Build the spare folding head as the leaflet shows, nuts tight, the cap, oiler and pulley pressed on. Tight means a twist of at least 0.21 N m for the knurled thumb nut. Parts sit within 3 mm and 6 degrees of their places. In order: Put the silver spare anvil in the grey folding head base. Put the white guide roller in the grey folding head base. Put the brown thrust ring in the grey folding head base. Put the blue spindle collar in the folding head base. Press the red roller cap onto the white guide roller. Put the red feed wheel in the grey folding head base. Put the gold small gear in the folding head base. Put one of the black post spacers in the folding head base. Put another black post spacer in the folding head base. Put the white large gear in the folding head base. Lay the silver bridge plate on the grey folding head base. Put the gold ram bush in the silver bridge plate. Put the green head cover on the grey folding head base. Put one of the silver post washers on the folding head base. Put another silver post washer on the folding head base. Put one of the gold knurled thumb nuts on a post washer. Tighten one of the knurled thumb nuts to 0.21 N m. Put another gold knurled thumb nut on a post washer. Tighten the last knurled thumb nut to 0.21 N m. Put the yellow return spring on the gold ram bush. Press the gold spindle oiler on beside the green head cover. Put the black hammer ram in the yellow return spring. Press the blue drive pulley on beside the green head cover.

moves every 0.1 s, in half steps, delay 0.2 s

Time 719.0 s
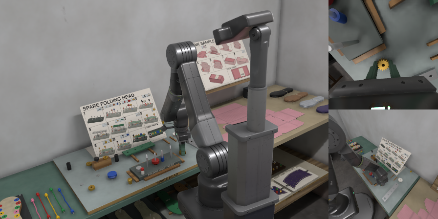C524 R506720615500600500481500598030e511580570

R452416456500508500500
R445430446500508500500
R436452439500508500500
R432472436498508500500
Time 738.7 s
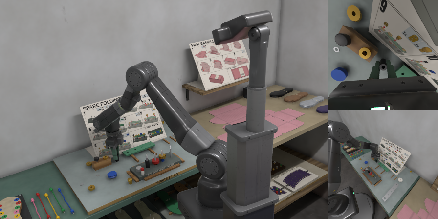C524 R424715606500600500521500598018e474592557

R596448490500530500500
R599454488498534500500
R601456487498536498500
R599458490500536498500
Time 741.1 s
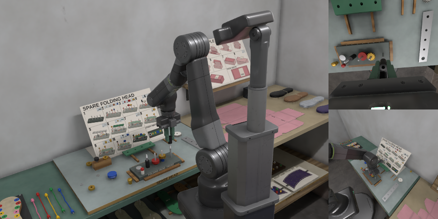C524 R492692599500600500583500556018e519567541

R502514500
R502516500
R500522498
R500518498
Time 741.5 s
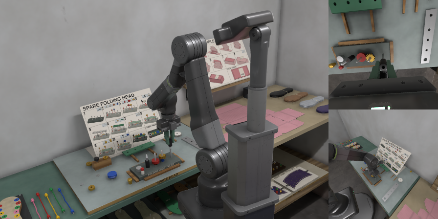C524 R492696599500600500583500556018e517568544

R502510500
R502504500
hold
hold
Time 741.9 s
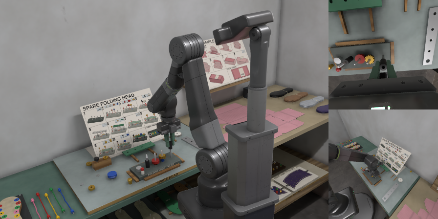C524 R492700599500600500583500556018e515569546

R504504500
R504504501
R500504500
R498504498
R500504498
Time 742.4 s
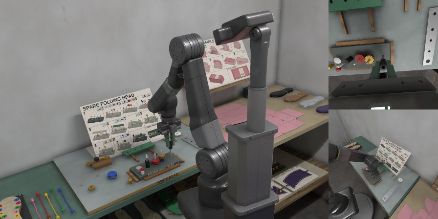C524 R492700599499600500583501556018e515569546

R506500497
R504498500
R500498502
R500498498
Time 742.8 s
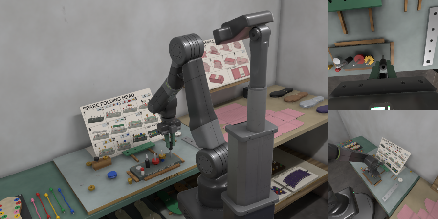C524 R492700599499600500583500556018e515569546

R499498494
R501498496
R502500500
hold
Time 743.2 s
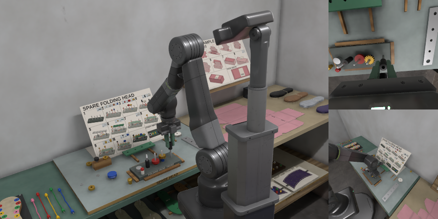C524 R492700599500600500583500556018e515569546

hold
hold
R502520498
R502542498
R502550500
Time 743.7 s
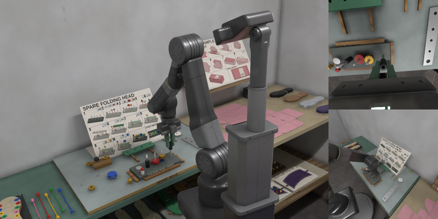C524 R492700599500600500583500556018e515569546

R502546500
R502532498
R502518498
hold
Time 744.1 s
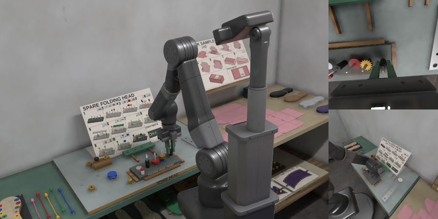C524 R492710599500600500583500556018e509573554

hold
R502500500500500500510
R502500500500500500508
hold
hold
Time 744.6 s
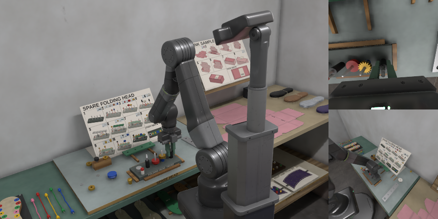C524 R492713599500600500583500556018e507574555

R500494498
R500470500500502500500
R499446506500506500500
R497442537500516500500
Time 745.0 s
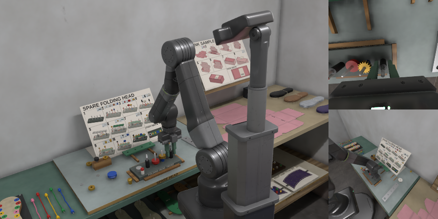C524 R492713599500600500583500556026e507574555

R493450571500526500540
R497470591500532500500
R506488598500536500500
R512500597500536500500
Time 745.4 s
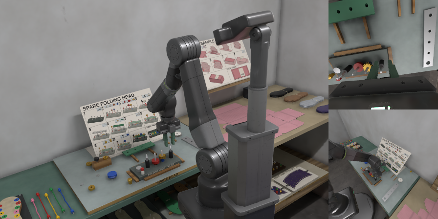C524 R491701608500600500589500545026e512572552

R518504593502536500500
R521508590502536500500
R521510590500536500500
R523514590500536500500
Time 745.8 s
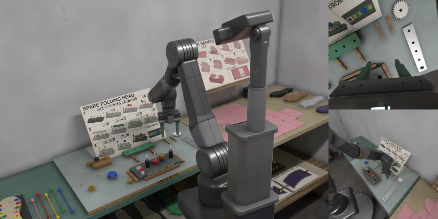C524 R493700629500600500598500519066e511577565

R523516590502536500500
R523522590502534500500
R521528588502532500500
R515532571502526500500
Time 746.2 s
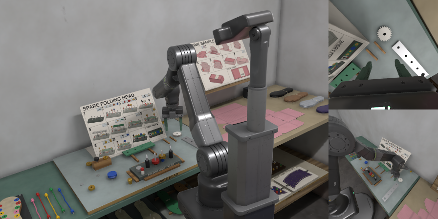C524 R498704652500600500599500488066e511589583

R508534549502520500500
R503526526500512500500
R501516508500506500500
R500506500
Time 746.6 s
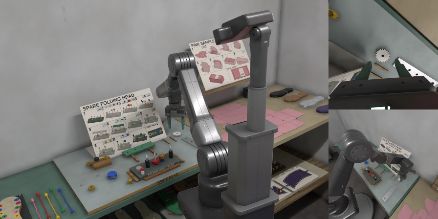C524 R501711666500600500596500471066e510597592

R500502498
hold
hold
hold
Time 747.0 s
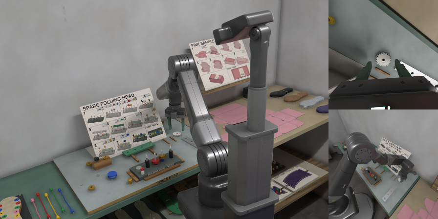C524 R501713668500600500595500468066e510599594

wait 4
R500498496
hold
hold
hold
R502514498
R502530498
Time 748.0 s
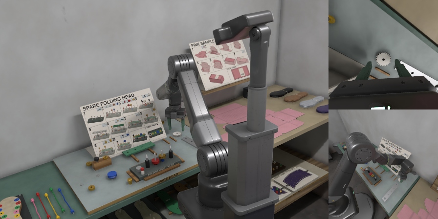C524 R501713667500600500595500468066e510599594

R502534498
R502528498
R500518498
R500510498
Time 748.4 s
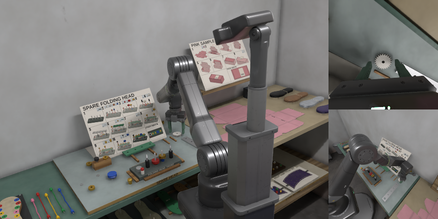C524 R501719667500600499595500468066e509601596

R500504498
hold
R500498498502500500474
hold
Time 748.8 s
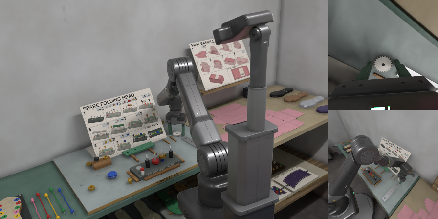C524 R501722667500600500595500468066e509603597

hold
hold
hold
hold
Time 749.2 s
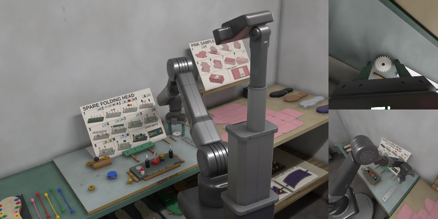C524 R501722667500600500595500468066e509602597

hold
hold
R496476486500502500493
R490454471
R483446446500500500504
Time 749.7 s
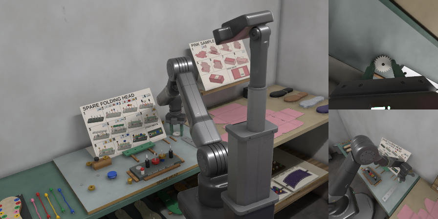C524 R501722667500600500595500468046e509602597

R474450425
R471454411500502500500
R470458409
R470464407
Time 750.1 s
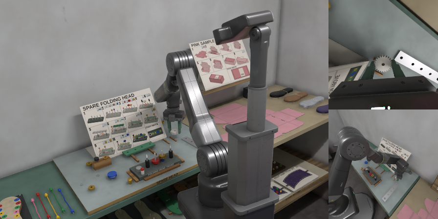C524 R497711656500600501595500468046e509592586

R470466407498502500500
R470468407
R470470405
R468472405
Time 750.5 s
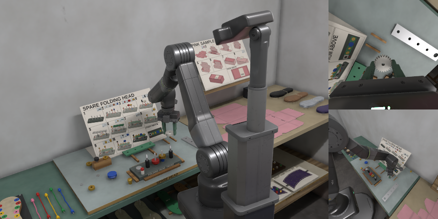C524 R491703636500600501594500466046e508581570

R468474405498502500500
R468478405
R468480405500502502500
R466486405
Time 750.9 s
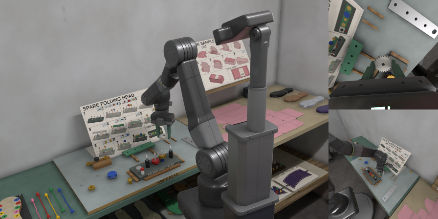C524 R484697615500600500594500465046e510573554

R467492409
R472504425498502500500
R479514446
R486518471
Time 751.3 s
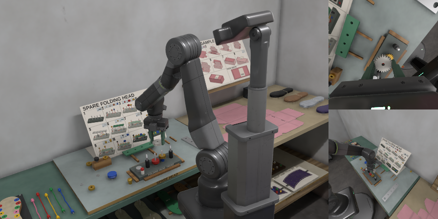C524 R476694592500600501593500464046e512568539

R495514489
R500508498
hold
hold
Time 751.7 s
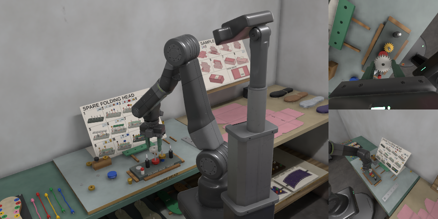C524 R473697586500600500593500464046e510568539

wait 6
R502500500
hold
hold
hold
R502512500
R500524498
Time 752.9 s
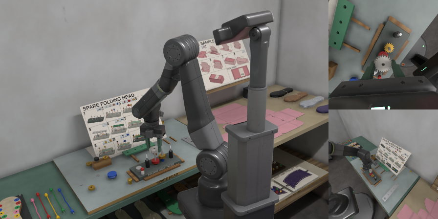C524 R473698586500600500593500464046e510569539

R500536498
R502542500
R502542500
R500534500
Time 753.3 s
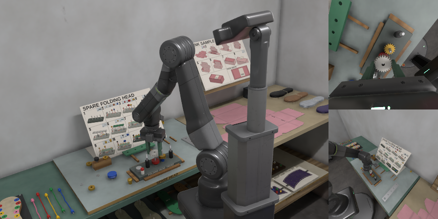C524 R473704586500600500593500464046e506570541

R502522500
R502512498
hold
hold
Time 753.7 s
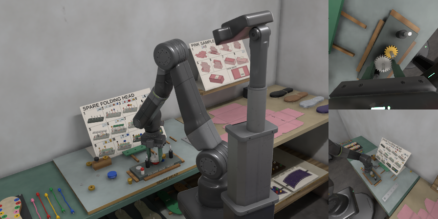C524 R473711586500600500593500464046e501573546

hold
R502500500500500500510
R502500500500500500508
hold
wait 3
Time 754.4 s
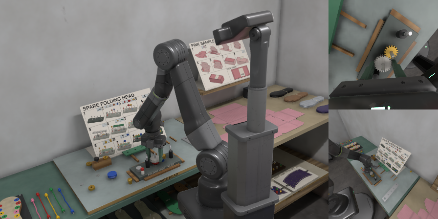C524 R473711586500600500593500464054e500574546

R504484500500496500500
R508458503500492500500
R524442517500486500500
R551442538500476500500
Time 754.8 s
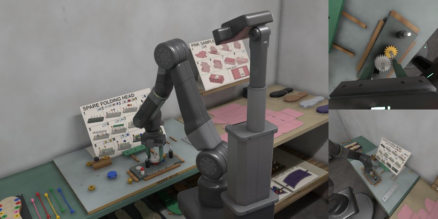C524 R473709586500600500594500466054e501573545

R569454554500468500500
R576472561500464500500
R574486563500464500500
R572496564502464498500
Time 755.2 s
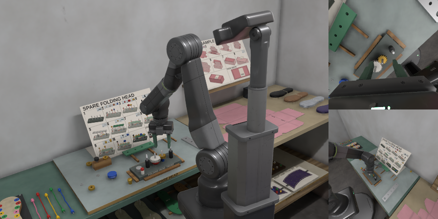C524 R485698596500600500599500485054e513569542

R572504564502462498500
R570510564500462500500
R570516562500464500500
R568520564502464498500
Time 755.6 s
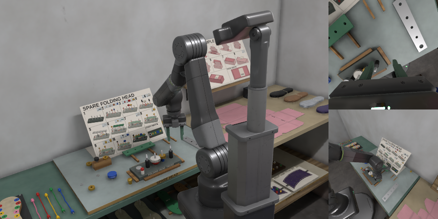C524 R501697610499600500599501513054e518569549

R568526564502464498500
R568534564502464500500
R564542559502466500500
R555546550502470498500
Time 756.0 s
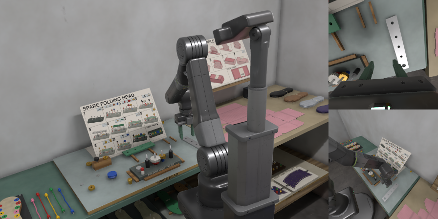C524 R516702624500600500592501540054e521573561

R539542535502478498500
R522532517500486500500
R509520505
R502510500502498500500
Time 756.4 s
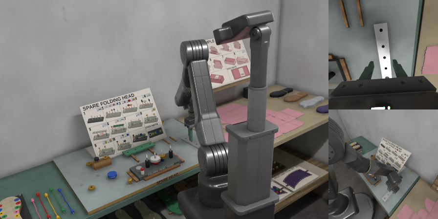C524 R527713635500600500581501558054e524581577

hold
R500500498
hold
hold
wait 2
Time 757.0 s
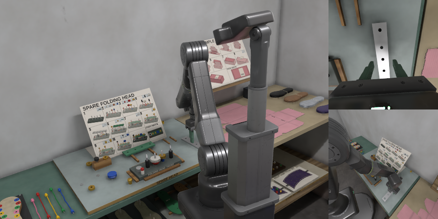C524 R527714635500600500581500559054e524582578

hold
hold
hold
hold
hold
R500498496
hold
R500498498
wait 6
R500512498
R500526498
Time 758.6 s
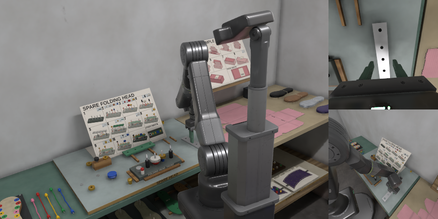C524 R527714635500600500581500559054e523582578

R498530498
R500526498
R500518498
R500510498
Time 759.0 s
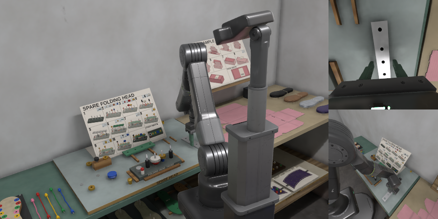C524 R526720635500600500581500559054e523584581

R500504498
hold
hold
R500498498500500500460
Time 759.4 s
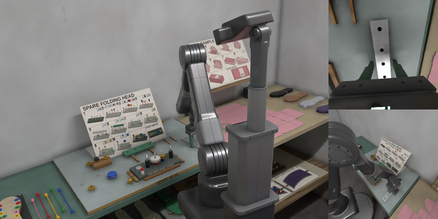C524 R527722635500600500581500559054e522586583

R500498498500500500460
R500498498500500500460
hold
R500498498500500500461
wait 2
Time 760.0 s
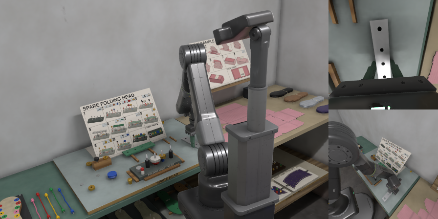C524 R527722635500600500581500559040e522586583

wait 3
R498476496500508500500
R491452491500518500500
R479436480500526500500
R468432472500532500500
R464440466500536500500
